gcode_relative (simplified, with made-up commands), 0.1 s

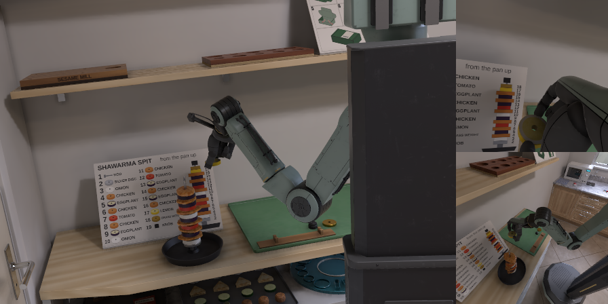R 451 488 1148, 9 35 -93, 99 -15 3, 27, tips 23 25 129, 22 89 131, 8 54 77, -13 51 68. Base. Camera -1034 226 1617, 95 13 -28, 11 -99 -9

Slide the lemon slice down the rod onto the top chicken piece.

G91 G1 X-17.5 Y15.7 Z1.9 A-0.1 B-0.2 C2.9 S12.2
